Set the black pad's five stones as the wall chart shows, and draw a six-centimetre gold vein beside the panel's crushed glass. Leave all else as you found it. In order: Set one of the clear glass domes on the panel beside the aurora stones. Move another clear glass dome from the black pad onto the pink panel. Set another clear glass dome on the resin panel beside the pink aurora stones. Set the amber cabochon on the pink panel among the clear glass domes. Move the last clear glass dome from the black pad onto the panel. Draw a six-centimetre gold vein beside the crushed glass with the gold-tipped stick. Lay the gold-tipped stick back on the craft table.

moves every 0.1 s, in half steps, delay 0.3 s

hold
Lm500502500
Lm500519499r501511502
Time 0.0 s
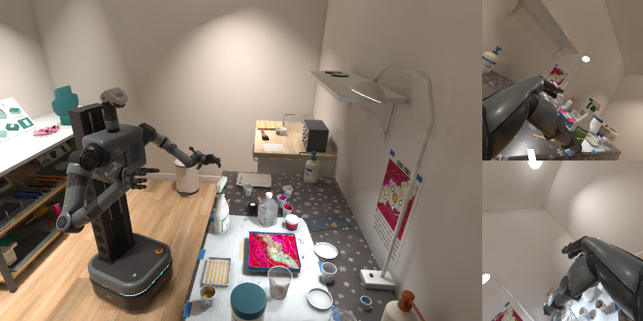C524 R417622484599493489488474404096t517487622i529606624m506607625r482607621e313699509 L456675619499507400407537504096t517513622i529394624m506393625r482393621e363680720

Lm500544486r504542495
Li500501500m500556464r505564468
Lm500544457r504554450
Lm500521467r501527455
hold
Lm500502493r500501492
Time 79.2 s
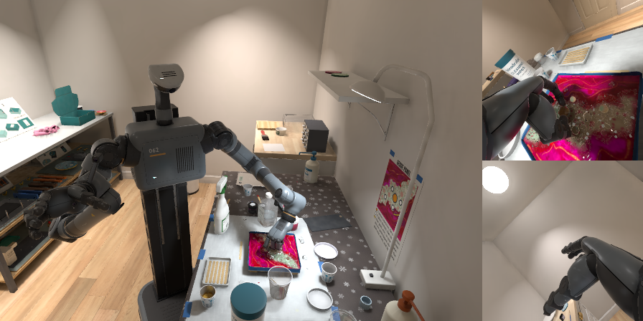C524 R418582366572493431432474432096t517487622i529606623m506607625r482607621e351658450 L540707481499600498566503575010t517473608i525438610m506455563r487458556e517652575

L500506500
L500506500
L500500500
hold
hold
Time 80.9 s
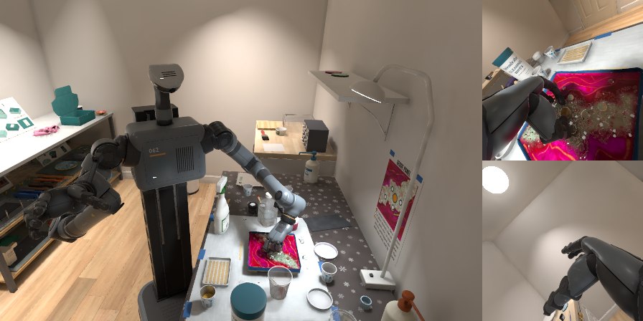C524 R418582366572493431432474432096t517487622i529606623m506607625r482607621e351658450 L540709481499600498566503575012t517474608i525436610m506455563r487458556e516652575

hold
hold
L500498500t500499500
L500496500
L500490500m500501504r500501503
L500484500t500498500i500500499m500500506r500501505
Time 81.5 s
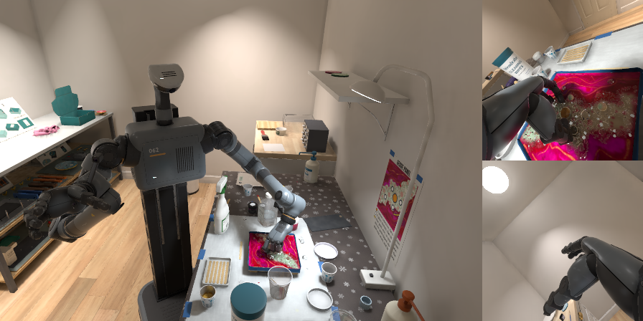C524 R418582366572493431432474432096t517487622i529606623m506607625r482607621e351658450 L540709481499600498566503575019t517479608i526431610m506455564r487458557e516652575

L500480500m500500506r500501505
L500482500m500500506r500501506
L500490500m500501505
Lm500501504r500501504
Lr500500502
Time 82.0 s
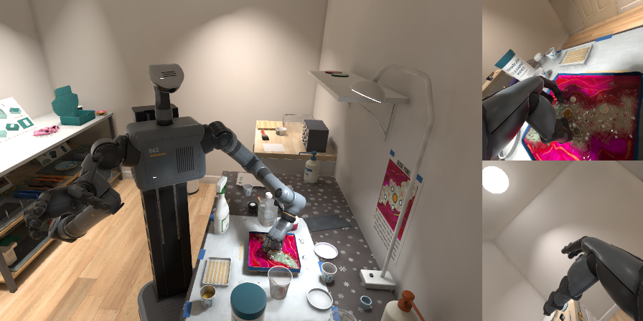C524 R418582366572493431432474432096t517487622i529606623m506607625r482607621e351658450 L540706481499600498566503575017t517477608i526431609m506455569r487459562e517651575

Lm500500501
L503494503t500497500i500503500
L517476513496496499500t501498499i500502499r500500499
L536464527491492495500t501500500i500501500r500499500
L556466542484484491500t500500499i500501500r500500499
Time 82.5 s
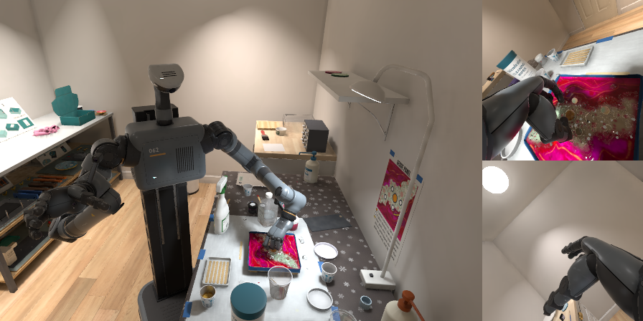C524 R418582366572493431432474432096t517487622i529606623m506607625r482607621e351658450 L540704481499600498566503575016t517476608i526431609m506456574r487460567e517651576

L570474552480476490500t500497499i500503499m500500499r500500499
L573482557483470489500t499500500i500500501m500500501r500501500
L571488555485468487500t500498500i500502499m500500499
L568492552489468488500t500500501i500499501m500500501r500500501
L566494551490466491500t500500501
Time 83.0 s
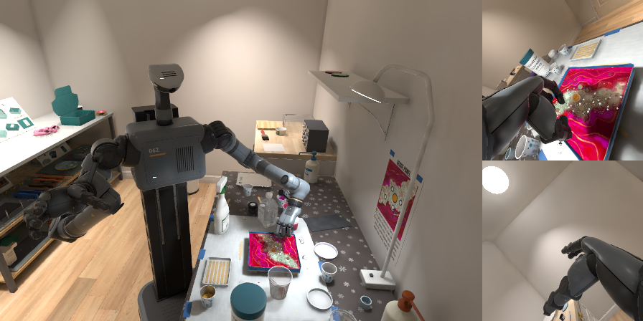C524 R418582366572493431432474432096t517487622i529606623m506607625r482607621e351658450 L553696490506599485555509583011t518473607i526435608m506456574r487460566e512648583

L563496548492464493500
L560496545495464496500
L558496544497464497500
L558496544497462497500
L554498543496462499500
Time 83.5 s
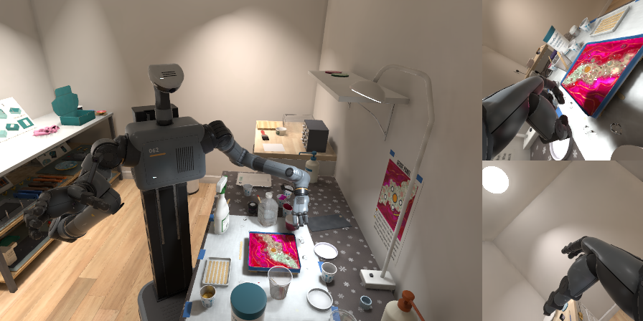C524 R418582366572493431432474432096t517487622i529606623m506607625r482607621e351658450 L572694504520596480526515595012t517473608i526434609m506456575r487460567e502649589

L551500540496464499500
L551502540498464501500
L551500540497464503500
L549502540499464504500
L549504540499464504500
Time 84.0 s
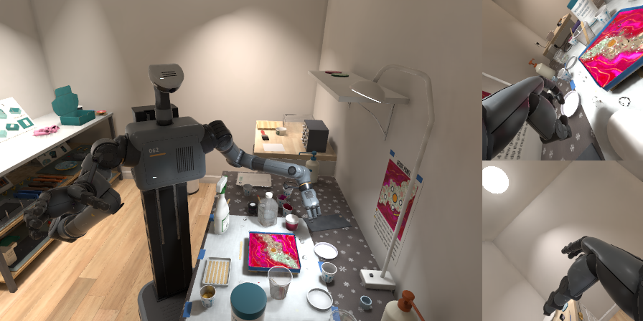C524 R418582366572493431432474432096t517487622i529606623m506607625r482607621e351658450 L587694516527595485492518598012t517473608i526434609m506456575r487460567e497651590

L547506539498464506500
L547506537498464506500
L547508537500464506500
L547510537500464508500
L549510538500464508500
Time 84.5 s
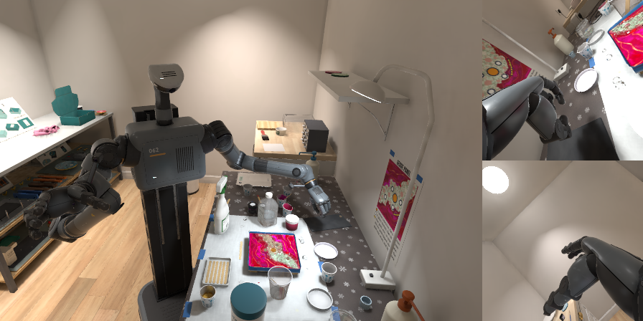C524 R418582366572493431432474432096t517487622i529606623m506607625r482607621e351658450 L601695527525596492458518589012t517473608i526434609m506456575r487460567e498653587

L549512538500464508500
L549514538499466510500
L551516538498466512500
L551518538500466513500
L551520538500466513500
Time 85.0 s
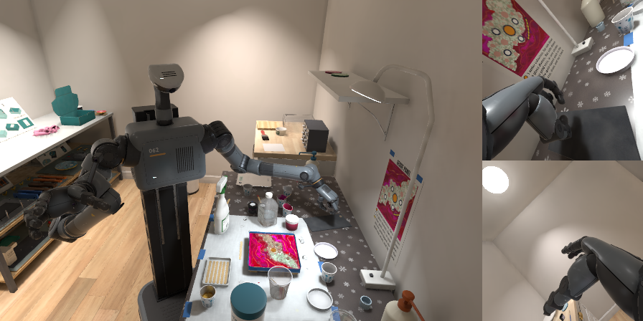C524 R418582366572493431432474432096t517487622i529606623m506607625r482607621e351658450 L614698538518598498429514569012t517473608i526434609m506456575r487460567e503655582

L553522539500466513500
L555526539500468515500
L554532537500472513500
L546538535501480511500
L530536524501490504500
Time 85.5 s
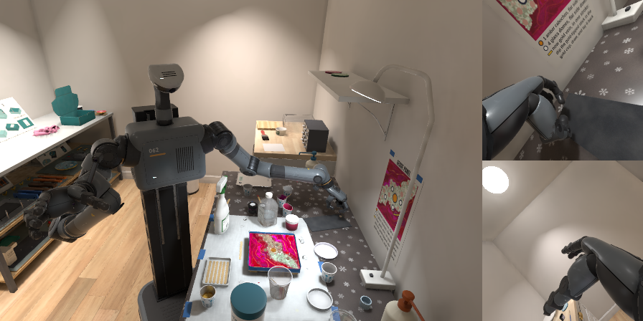C524 R418582366572493431432474432096t517487622i529606623m506607625r482607621e351658450 L628704549504600501409504542012t517473608i526434609m506456575r487460567e515654573

L517528513
L505516506502500499500
hold
hold
hold
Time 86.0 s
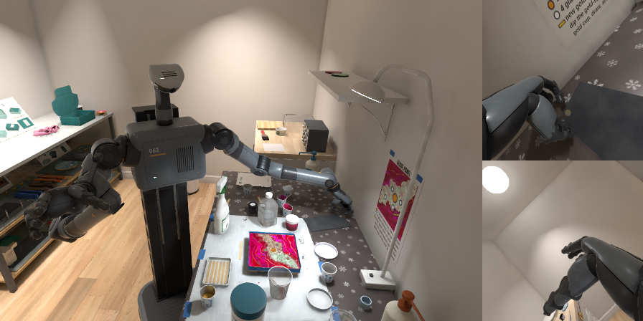C524 R418582366572493431432474432096t517487622i529606623m506607625r482607621e351658450 L637713555497600500405497530012t517473608i526434609m506456575r487460567e527649564

L502502501
L502504501
L502506501
L502508501
L502508501
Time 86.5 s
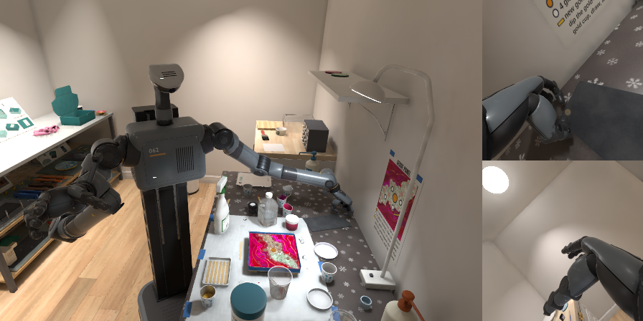C524 R418582366572493431432474432096t517487622i529606623m506607625r482607621e351658450 L637714556498600501405498530012t517473608i526434609m506456575r487460567e528649563

L502508501
L502510501
L500510500
L500508500
L500508500
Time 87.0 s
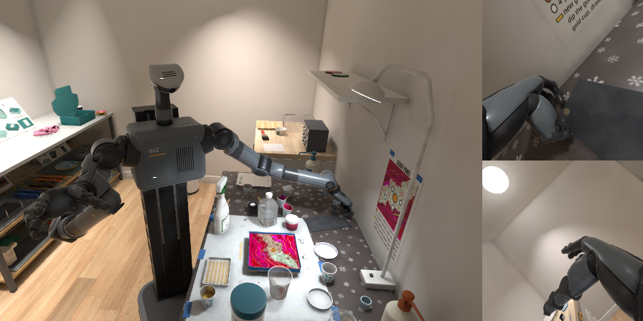C524 R418582366572493431432474432096t517487622i529606623m506607625r482607621e351658450 L638716556498600501405498530012t517473608i526434609m506456575r487460567e529649562

L500506500
L498506499
L498506499
L498508499
L500500500
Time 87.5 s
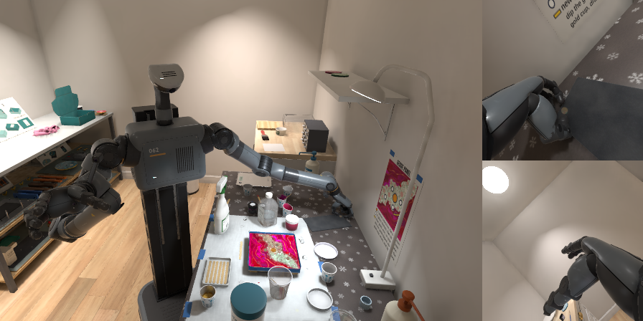C524 R418582366572493431432474432096t517487622i529606623m506607625r482607621e351658450 L638718556498600501405498530012t517473608i526434609m506456575r487460567e530648561

hold
hold
hold
hold
hold
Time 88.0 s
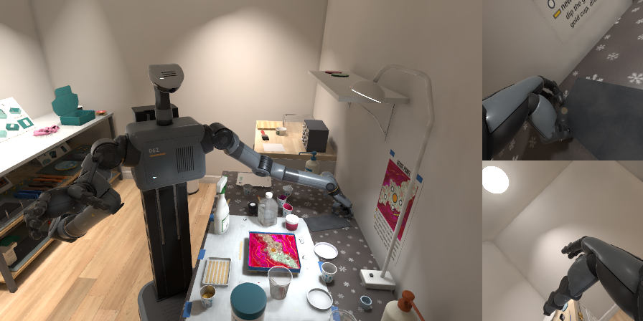C524 R418582366572493431432474432096t517487622i529606623m506607625r482607621e351658450 L638718555498600501405498530012t517473608i526434609m506456575r487460567e530648561

L500500500
Lt500497500i500502500
Lt500495500i500505500
hold
Li500505500
Li500505500
Lt500499500i500505500
Lt500499500i500505500
Lt500497500i500505500
